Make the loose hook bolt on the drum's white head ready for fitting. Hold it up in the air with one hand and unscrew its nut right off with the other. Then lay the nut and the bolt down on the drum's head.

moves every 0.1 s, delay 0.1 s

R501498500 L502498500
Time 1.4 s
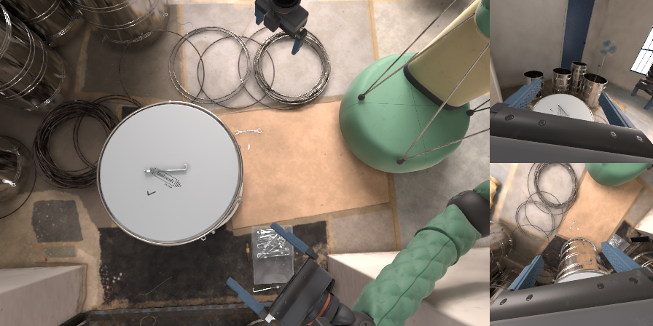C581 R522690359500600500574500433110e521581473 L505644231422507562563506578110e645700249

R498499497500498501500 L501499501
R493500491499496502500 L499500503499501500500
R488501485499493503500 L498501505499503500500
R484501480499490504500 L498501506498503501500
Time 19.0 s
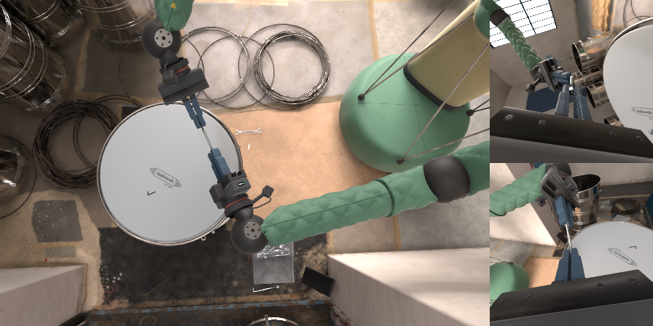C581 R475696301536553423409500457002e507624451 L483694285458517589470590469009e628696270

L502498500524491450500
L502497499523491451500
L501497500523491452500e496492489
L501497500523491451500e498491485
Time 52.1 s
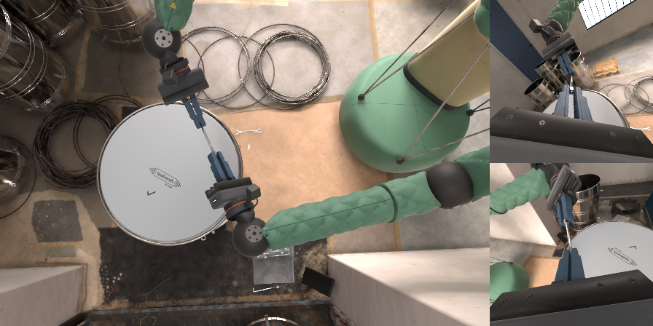C581 R475696302536553423409500457002e507624451 L483694284458517589580553528011e629696266

L501498500524491450500
L501498500524491449500
L502497500523491450500
L502498500523491450500
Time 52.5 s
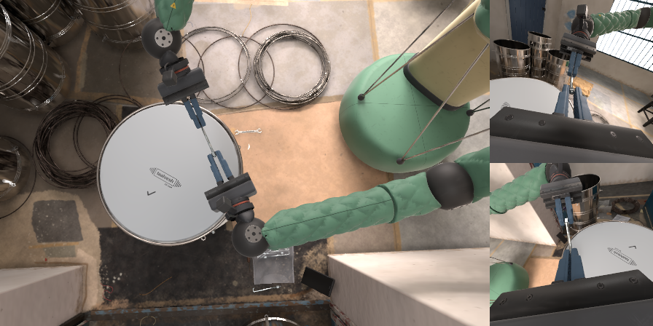C581 R475696301536553423409500458002e507624452 L483694284458516589588483544011e629696266

L502498500523491450500e495495498
L501498500524491449500
L501498500522491453500
L501498500514494471500
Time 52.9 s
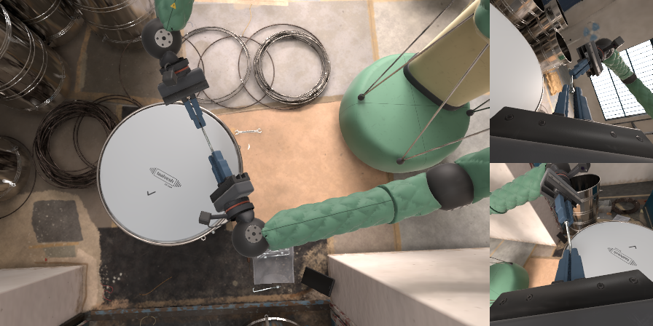C581 R475696301536553423409500458002e507624452 L483694284458517589535412533011e629696265

L502498500505498490500
hold
hold
L501498500498501505510
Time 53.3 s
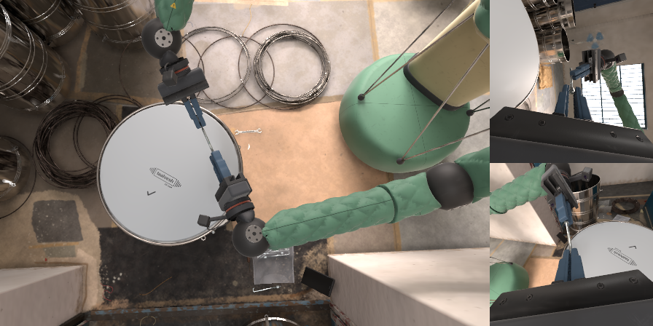C581 R475696301536553423409500458002e507624452 L483694284458516589527408529011e629696265

L501498500494502513508
L501498500487505528500
L502498500480508542500
L502498501477509549500e495494497
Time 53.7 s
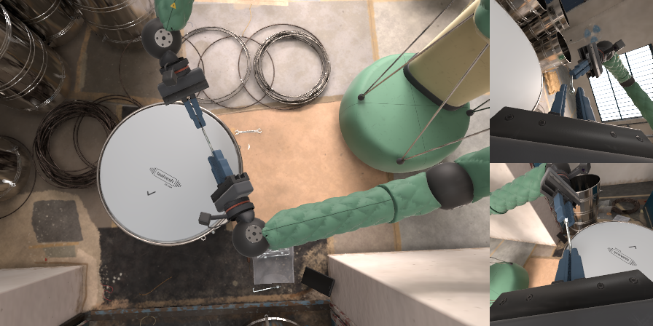C581 R475696301536553423409500458002e507624452 L483694284458517589560432541019e629696266

L501498500477509551500
L501498500477509550500
L501498501477509549500
L501498501476510550500
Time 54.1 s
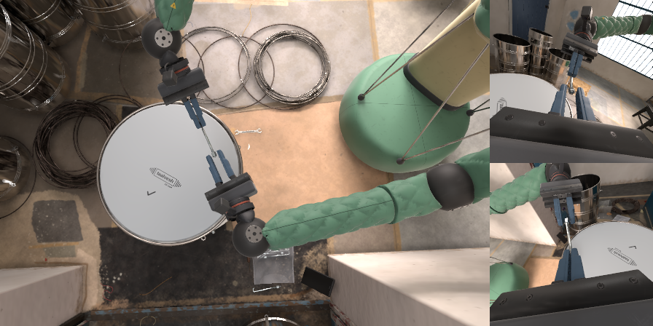C581 R475696301536553423409500458002e507624451 L483694284458516589591507541019e629696265

L502498500477510550500
L502498500477509551500
L501498500477509550500
L501497500476509550500
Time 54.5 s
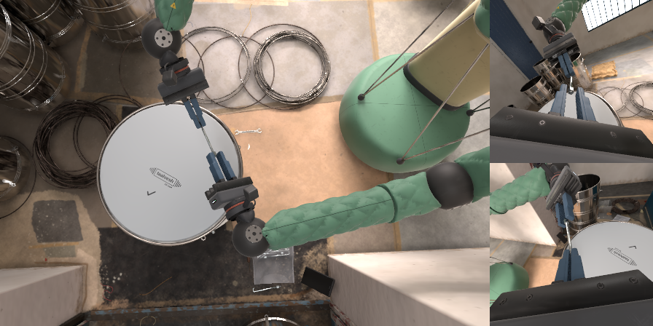C581 R475696301536553423409500458002e507624452 L483694284458516589561578514019e629696266

L501498500476509550500
L502499500477509550500e495494497
L501498500477509551500
L501498499477509550500
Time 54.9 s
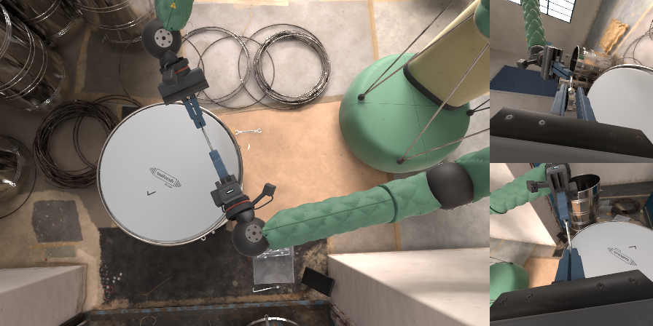C581 R475696302536553423409500458002e507624451 L483694284458516589501598482019e629696266

L501498501476509550500
L502498500476509550500
L502498500476509550500
L501498500477509550500
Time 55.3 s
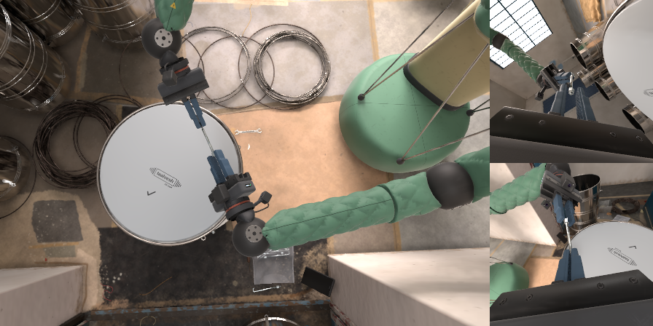C581 R475696302536553423409500458002e507624451 L483694284458516589427553456019e629696266

L501498500477510550500
L501498500476509550500
L501498500476509550500
L502498500476509551500e495495497
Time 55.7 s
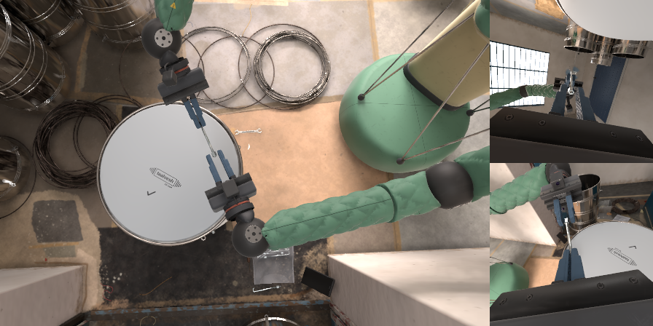C581 R475696301536553423409500458002e507624451 L483694284458517589411474463019e629696266

L502498500477509551500
L502498500477509550500
L501498501476509550500
L501498500477509550500
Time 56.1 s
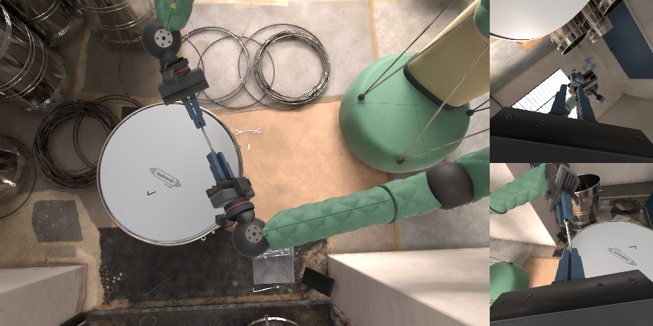C581 R475696301536553423409500458002e507624451 L483694284458517589453412494019e629696266

L501498500479509546488
hold
L501498500501499498500
L502498500512495474500
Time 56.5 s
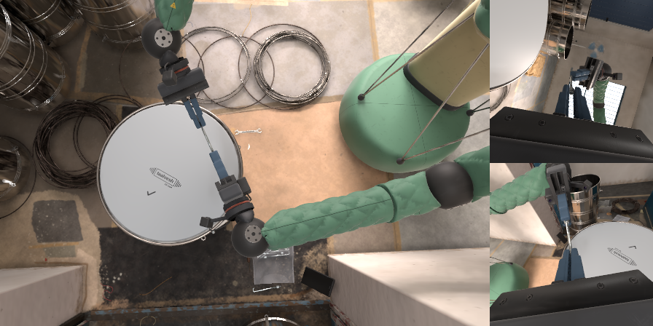C581 R475696301536553423409500458002e507624452 L483694284459516590490401514009e629695266

L502498500519492458500e495495497
L501498500523491451500
L501498500523491451500
L502498500524491450500
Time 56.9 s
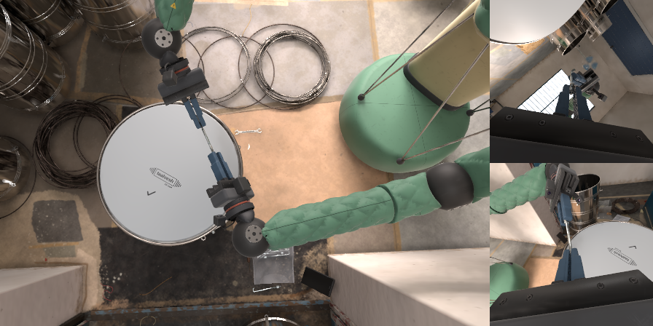C581 R475696301536553423409500458002e507624452 L483694284458516589429433479009e629696266

L502498500523491450500
L501498500523491451500
L501498500523491450500e495494497
L502498500524491449500
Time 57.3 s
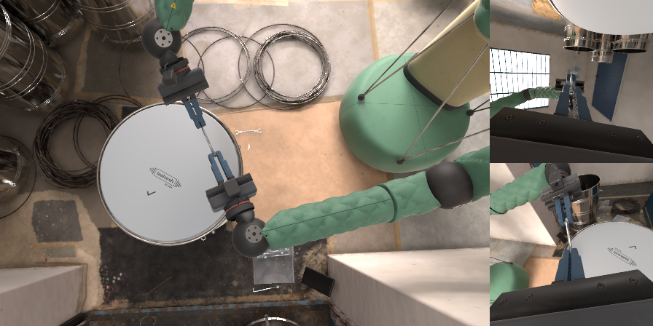C581 R475696302536553423409500458002e507624452 L483694284458516589410509456009e629696266

L502498500523491451500
L501498500523491451500
L501498500524491450500
L502498500524491449500
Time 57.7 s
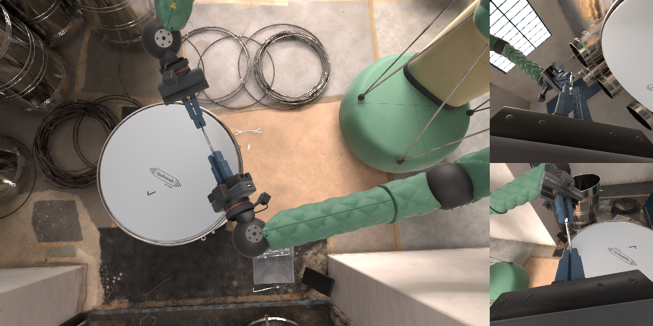C581 R475696301536553423409500458002e507624452 L483694284458516589450578462009e629696266

L502498500524491450500
L501498500523491450500e495493497
L501498500523491450500
L502498500523491450500
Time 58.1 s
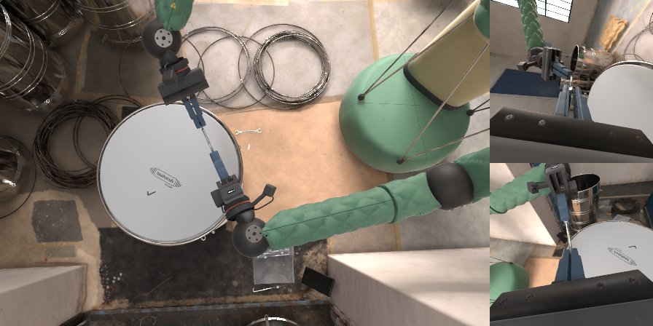C581 R475696301536553423409500458002e507624452 L483694284458517589514598488009e629696265

L502498500524491450500
L501498500524491450500
L501498500523491451500
L502498500523491450500
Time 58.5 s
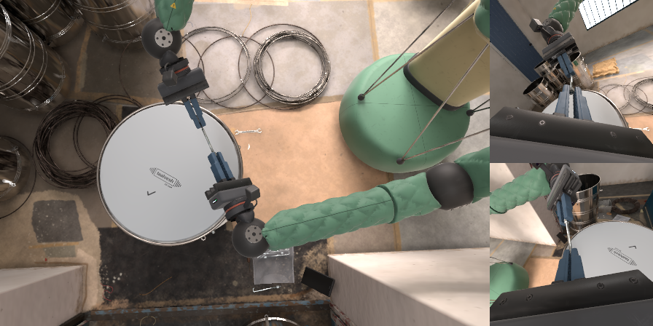C581 R475696301536553423409500458002e507624452 L483694284458517589581552528009e629696266

L502498500524490450500e496495497
L502498500524490450500
L502498500524491450500
L501498501523491450500
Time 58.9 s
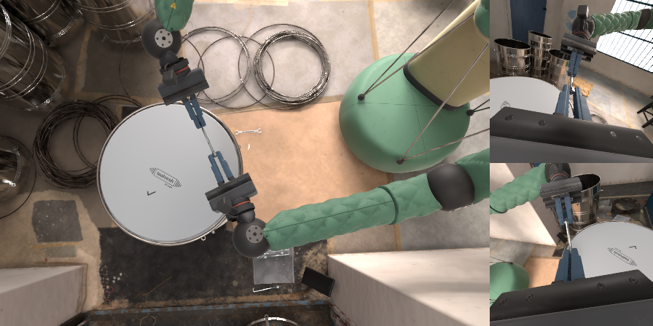C581 R475696301536553423409500458002e507624451 L484694283458516589585472545009e629696265

L501498500523491451500
L501497500524491450500
L502498500522492454500
L502498500513495471500
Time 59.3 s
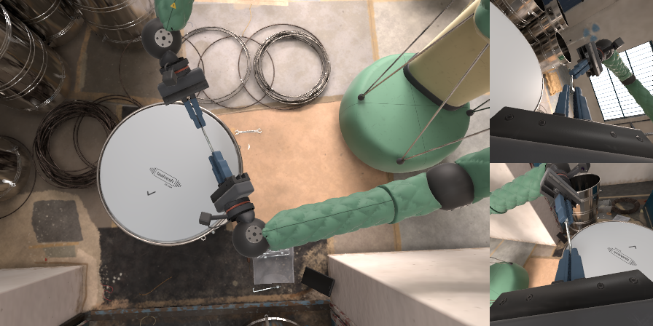C581 R475696302536553423409500458002e507624452 L483694284458516589535412532009e629696265

hold
L501498500
L501498500500500500500
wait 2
L502498500498501506509
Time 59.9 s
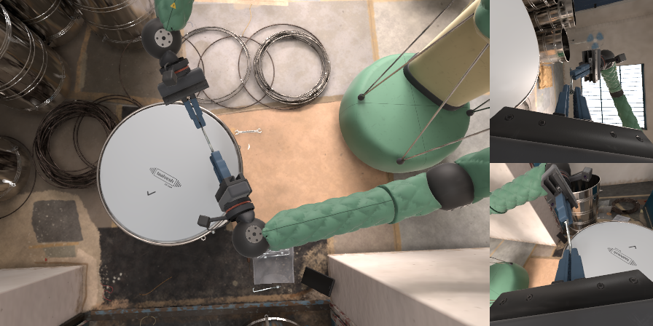C581 R475696301536553423409500458002e507624452 L483694284458517589526408529009e629696265

L502498500494502513500
L501498500487505528500
L501498500480508542500
L501498501477509549500
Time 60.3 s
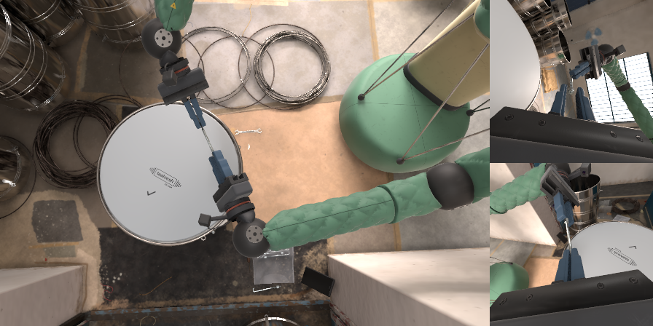C581 R475696301536553423409500458002e507624452 L483694283458516589553425539018e629696266

L501498500477509550500e495494497
L502498500477509551500
L502498499476509550500
L501498501476509550500
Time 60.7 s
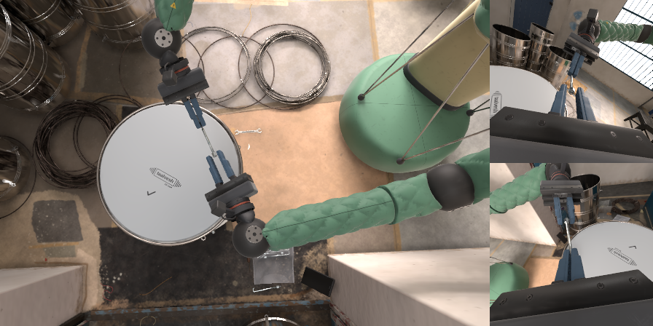C581 R475696301536553423409500458002e507624452 L484694283458516589589486544018e629696265

L501497501477510550500
L501498501477510550500
L501498500477509550500
L502498500477509550500
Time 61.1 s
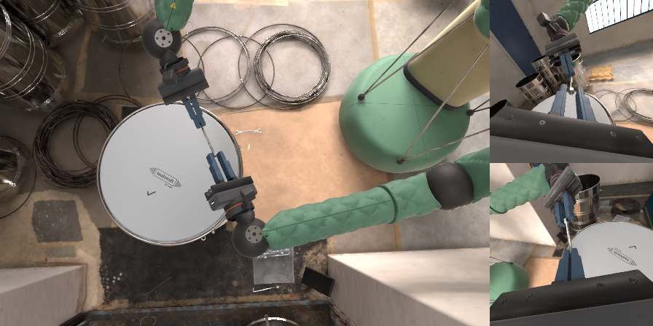C581 R475696302536553423409500458002e507624452 L483694284458516589568571519018e629696266

L502498500477509550500
L501498500476509550500
L501499500476509550500e495493497
L501498500476509551500
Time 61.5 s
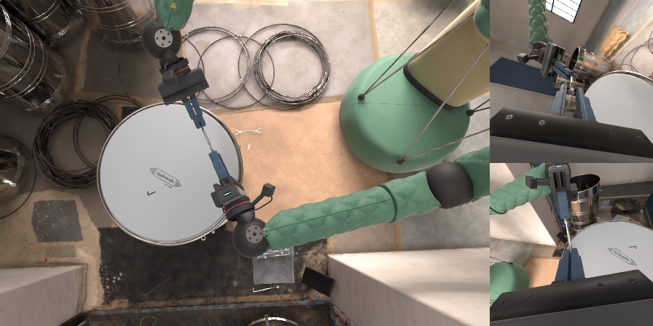C581 R475696301536553423409500458002e507624451 L483694284458516589501598483018e629696266

L502498499477509551500
L501498500477510550500
L501498500476509550500
L501498501476509550500
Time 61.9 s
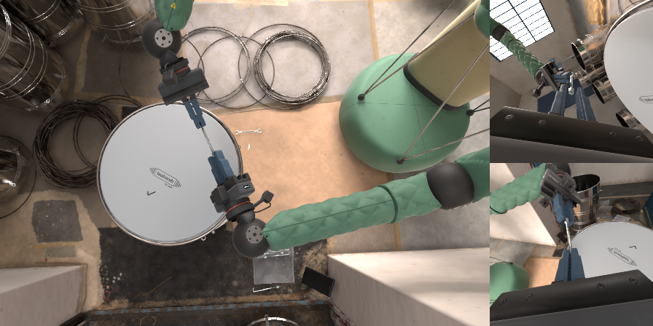C581 R475696301536553423409500458002e507624451 L483694283458516590440569460018e629696266

L502499500476509551500
L501497500477509551500
L502498500477509550500e495495497
L501498500476509550500
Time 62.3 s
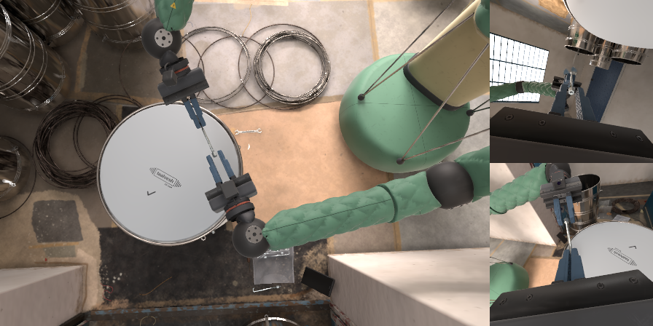C581 R475696301536553423409500458002e507624451 L483694283458516589409494459018e629696266

L501498499476509550500
L501498501477509550500
L502498501477509549500
L502498500477509550500
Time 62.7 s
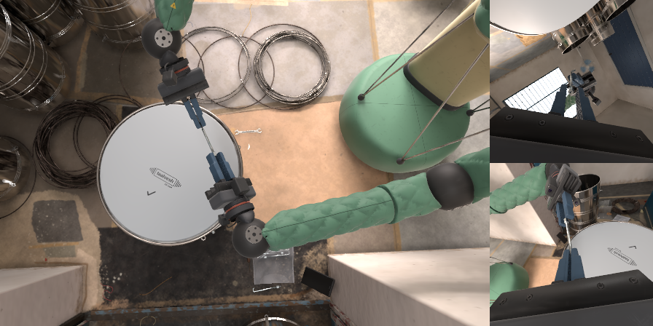C581 R475696301536553423409500458002e507624452 L483694284458516589446417490018e629696266

L501498500479508546488
hold
L501498500501500498500
L502498500512495474500
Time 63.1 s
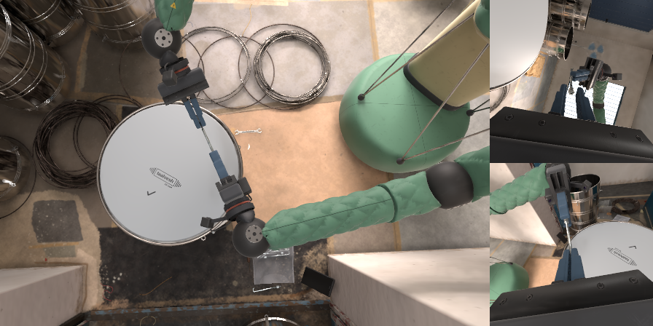C581 R475696301536553423409500458002e507624452 L483694284458516589492401514015e629696266

L502498500519492458500e495495497
L502498500523491452500
L501497499524491450500
L501498500523491450500
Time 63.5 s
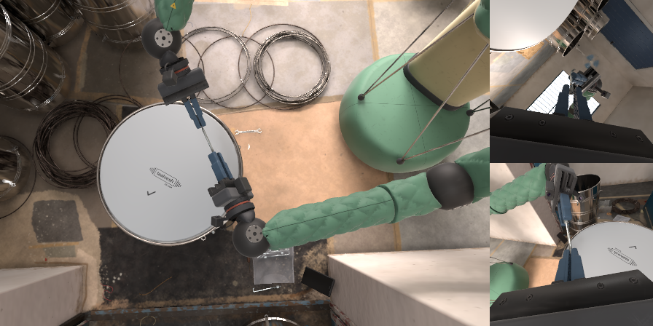C581 R475696301536553423409500458002e507624451 L483694284458516589436425483011e629696266

L502498500523491450500
L502498500524491450500
L502498500524491449500e494493497
L501498500524491449500
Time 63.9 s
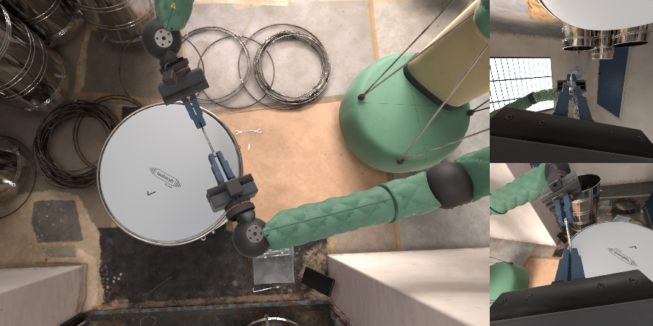C581 R475696301536553423409500458002e507624452 L483694284458516589409497458011e629696266

L502498499524491449500
L502498500523491451500
L501498500523491451500
L501498500524491450500
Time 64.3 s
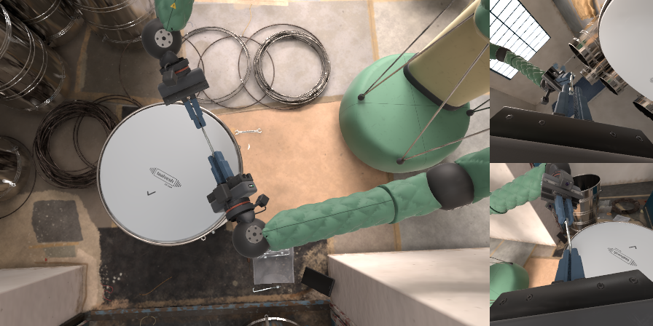C581 R475696301536553423409500458002e507624451 L483694283458517589443572460011e629696266

L502498500524491451500
L502498500524491450500e495495497
L502498500523491450500
L501497499524491449500
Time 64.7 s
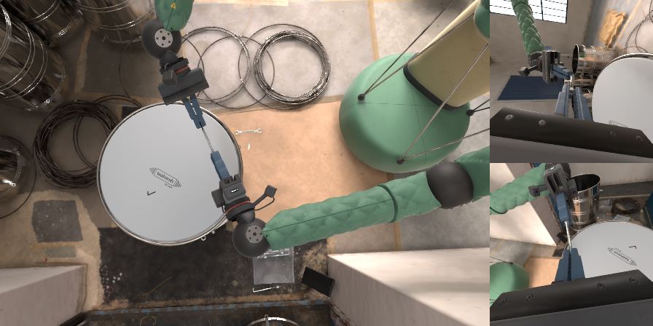C581 R475696301536553423409500458002e507624451 L483694283458516589513598488011e629696265

L501497500524491449500
L502498500523491450500
L502498500523491450500
L502498500524490450500
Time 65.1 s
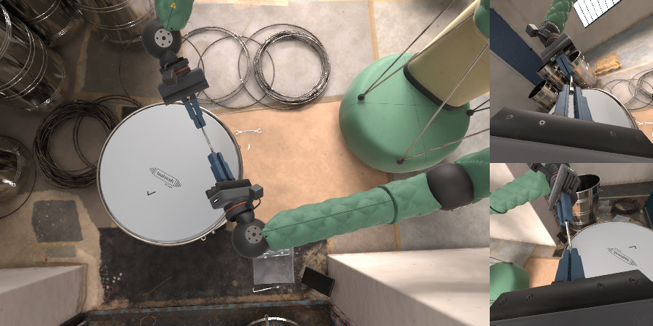C581 R475696301536553423409500458002e507624452 L484694283458517589576561524011e629696265

L501498500524490450500e495494498
L501498500523491451500
L502498499523491450500
L502498500524491449500
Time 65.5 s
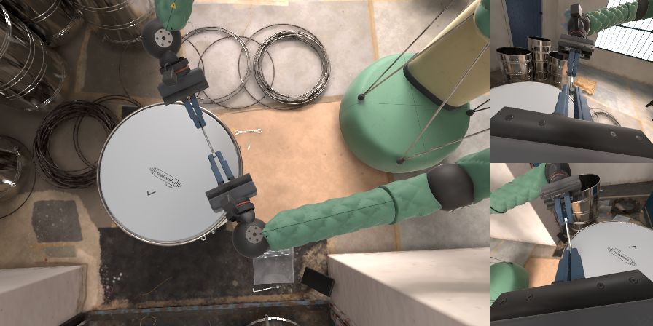C581 R475696301536553423409500458002e507624451 L483694283458517589588484544011e629695265

L502498500524491449500
L501498500523491451500
L501498500522491454500
L502498500514495471500
